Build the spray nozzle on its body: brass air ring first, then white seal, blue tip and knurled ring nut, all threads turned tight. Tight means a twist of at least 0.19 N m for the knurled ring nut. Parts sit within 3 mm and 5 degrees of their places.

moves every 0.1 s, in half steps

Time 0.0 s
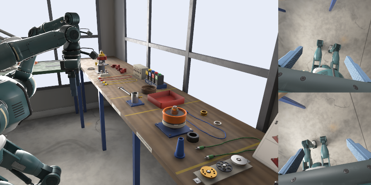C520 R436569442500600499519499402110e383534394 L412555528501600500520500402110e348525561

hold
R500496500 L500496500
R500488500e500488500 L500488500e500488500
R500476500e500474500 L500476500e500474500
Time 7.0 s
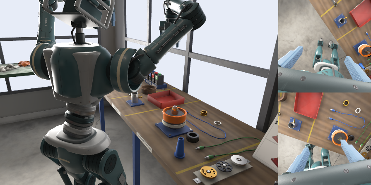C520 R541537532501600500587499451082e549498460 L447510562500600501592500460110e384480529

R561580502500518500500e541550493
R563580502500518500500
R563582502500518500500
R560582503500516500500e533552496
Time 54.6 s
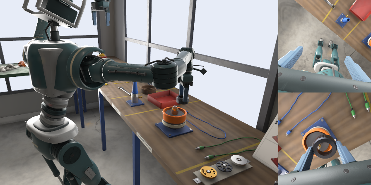C520 R552593486501600499511499401059e521544418 L440510576500600501577500436110e370480562

R442482590500468500500e522470558
R442486590502470501500e521470564
R442488590501470503500
R442488590499470502500
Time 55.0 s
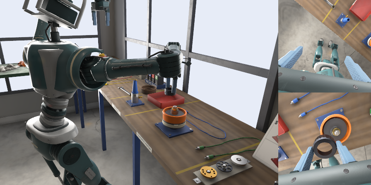C520 R539590506501600500534499406059e526537432 L440510576500600501577500436110e370480562

R442488590500470500500
R442488590502468501500
R443488588502468501500
R443488588500470500500e497476590
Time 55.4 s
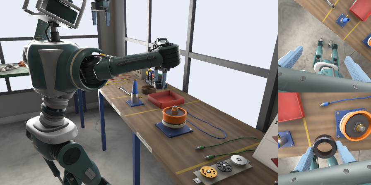C520 R527587525501600500556499417059e528533451 L440510576500600501577500436110e370480561

R442488590500470500500e490476592
R442488590502470501500e486486592
R442488590502470501500e479488592
R443488588502470501500
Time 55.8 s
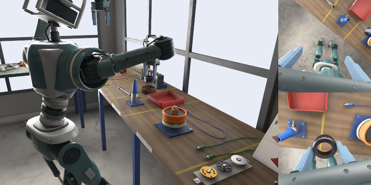C520 R514584546500600499573499432059e524529472 L440510576500600501577500436110e370480562

R443488588500468500500
R442492590500468500500
R442498590502470501500
R442506590502470501500
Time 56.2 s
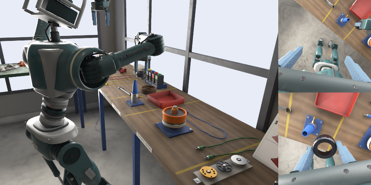C520 R501583565500600499587500451059e515529492 L440510576500600501577500436110e370480562

R452520574502472501500
R467534552502478501500
R484540528500486500500
R494536511
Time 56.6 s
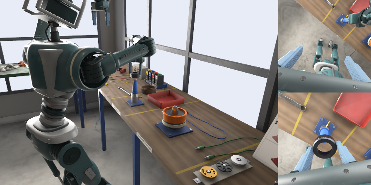C520 R493589578500600499594500467059e507534505 L440510576500600501577500436110e370480562

R499524502
R503510499
hold
hold
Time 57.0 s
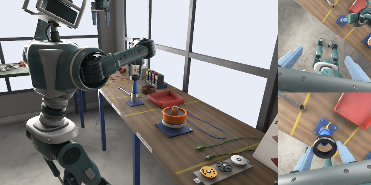C520 R493592578500600499594500467059e507535505 L440510576500600501577500436110e370480562

hold
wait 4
R501518498503500499500
R499540497
R498558499e504522501
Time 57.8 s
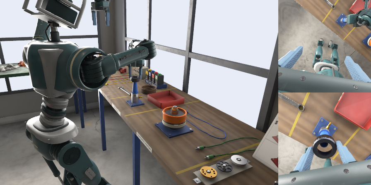C520 R493597577500600500595500467059e508537504 L440510576500600501577500436110e370480562

R499566502e501526503
R499560502503500499500e501524504
R500548500
R500534500
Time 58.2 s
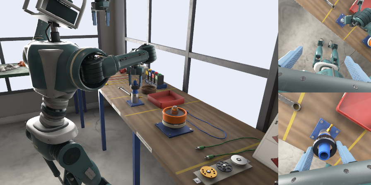C520 R493610578501600501595499467059e509543505 L440511576500600501577500436110e370480562

R502522501
R500512500
hold
hold
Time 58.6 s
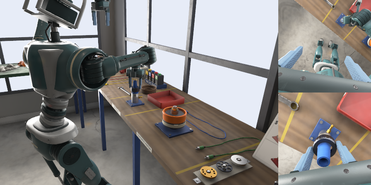C520 R493613578501600501595500467059e509544505 L440510576500600501577500436110e370480562

hold
R500502500
R499506502
R499510502
R497510501
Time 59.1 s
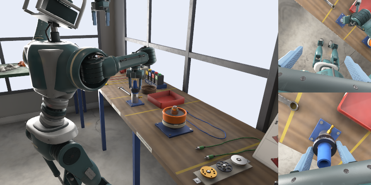C520 R493614578501600501595499467059e508545506 L440510576500600501577500436110e370480562

R498510499
R500510500
R500510500
R500510500
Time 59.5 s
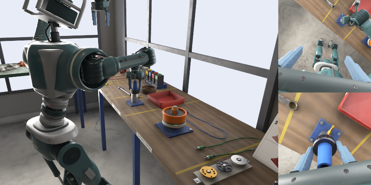C520 R493616578501600501595500467059e508546506 L440510576500600501577500436110e370480562

R500510500
R500510500498500499500
R500508500
hold
hold
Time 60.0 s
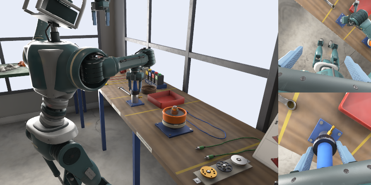C520 R493618578501600500595499468059e508547506 L440510576500600501577500436110e370480562

R500502500500544500500
R500502500500586500500
R500502500500600500500
R500504500500600500500
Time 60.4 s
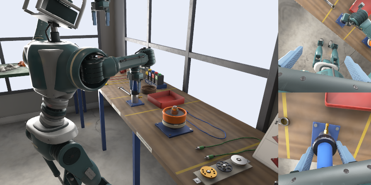C520 R493618578501600500567499426059e508547506 L440510576500600501577500436110e370480562

R500504500500602500500
R500504500499602502500
R500502500499602502500
R500502500499602502500
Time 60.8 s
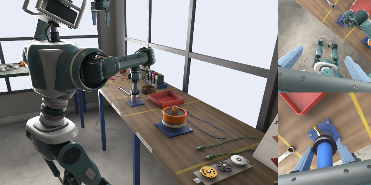C520 R493618578501600500497500400059e508546507 L440510576500600501577500436110e370480562

R499502502500602500500
R499502502499602502500e496492505
R499502502499602502500
R499502502499602502500
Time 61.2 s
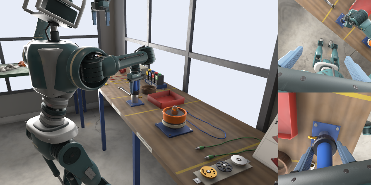C520 R493618578501600500428501431059e507544507 L440510576500600501577500436110e370480562

R499502502499600502500
R499502502499600502500
R501502503499602502500
R501502503499602502500e494490504
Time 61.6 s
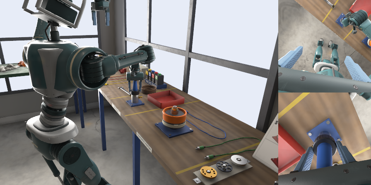C520 R493618578502600500400502499059e507543507 L440510576500600501577500436110e370480562

R501502503499602502500
R501502503501602503500
R501502503501604503500
R501502503501604503500
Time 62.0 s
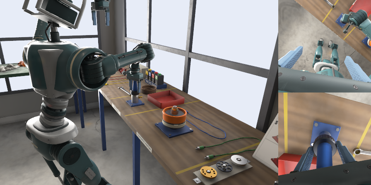C520 R493618578501600500428501570059e506541508 L440510576500600501577500436110e370480561

R501502503501600503500
R503502503501600503500
R503502503502602501500
R503502503502604501500
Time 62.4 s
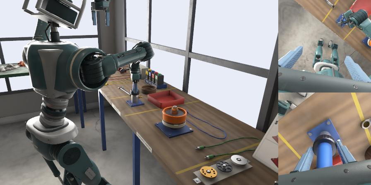C520 R493619578501600500496500600059e505540508 L440510576500600501577500436110e370480562

R504504501502602501500
R504504501503602499500e494484504
R504504501501602498500
R502504501500594500500
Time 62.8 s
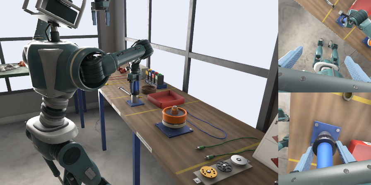C520 R493619578501600500567499574059e504537509 L440510576500600501577500436110e370480562

R502502501500558500500
hold
hold
hold
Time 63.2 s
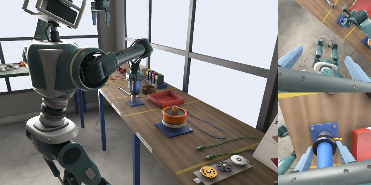C520 R493619578501600501584499554059e503536509 L440510576500600501577500436110e370480562

R502504501501500498510
hold
hold
hold
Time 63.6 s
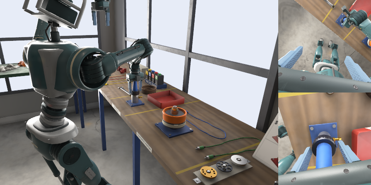C520 R493619578501600501584498554069e503536509 L440510576500600501577500436110e370480562

R500498500500476500500
R500498500500436500500
R500500500500408500500
R500500500500400500500
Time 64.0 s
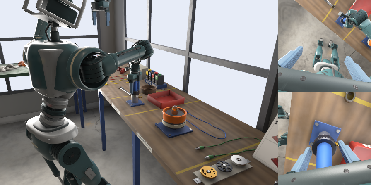C520 R493619578501600501547499588069e504537509 L440510576500600501577500436110e370480562

R500500500501398498500
R500500500501398498500
R500500500500398500500
R500500500500398500500e503506497
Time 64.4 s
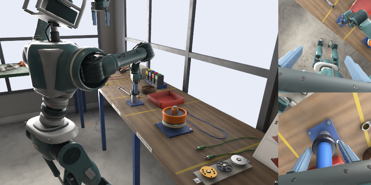C520 R493619578501600500472500596069e505540508 L440510576500600501577500436110e370480562

R500500500500400500500
R500500500500398500500
R500500500500398500500
R500500500501398498500
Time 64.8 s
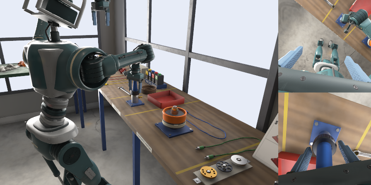C520 R493619578501600500413501549069e506542508 L440510576500600501577500436110e370480562

R501500498501398498500
R500500500502398501500
R500500500500398500500
R500500500500398500500e501502498
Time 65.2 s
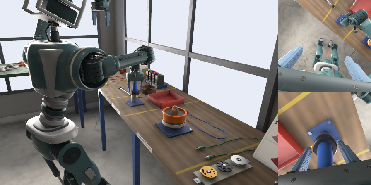C520 R493619578501600500404501474069e507544507 L440510576500600501577500436110e370480562

R498500499500400500500
R500500500501400498500
R500500500501398498500
R500500500500398500500
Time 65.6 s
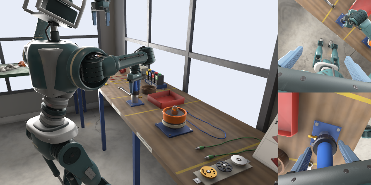C520 R493619578502600500441501420069e507545507 L440510576500600501577500436110e370480562

R500500500500398500500
R500500500500396500500
R500500500500396500500
R500500500500396500500
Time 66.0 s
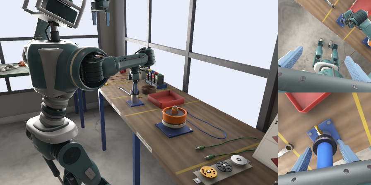C520 R493619578501600500523500403069e507547507 L440510576500600501577500436110e370480562

R500500500500422500500
R500500500500462500500e498492499
Le503502499
Re501498498
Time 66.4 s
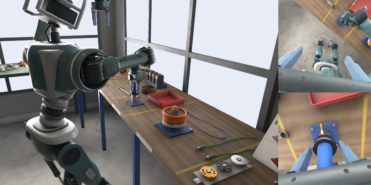C520 R493618578501600500548499412069e507546507 L440510576500600501577500436110e371481561

hold
hold
hold
R502498501500500500484
hold
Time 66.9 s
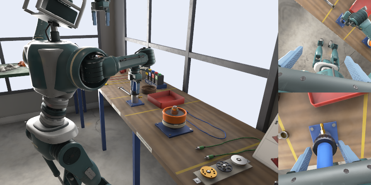C520 R493619578501600500548499412069e507547507 L440510576500600501577500436110e370480562

R500500500
hold
hold
hold
R500500500500524500500
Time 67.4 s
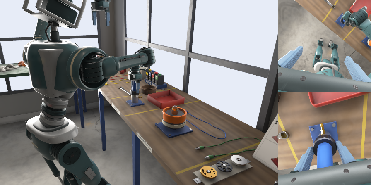C520 R493619578501600500548499412059e507547507 L440510576500600501577500436110e370480562

R500502500500564500500
R500502500500592500500
R498502499500602500500
R497502501500602500500
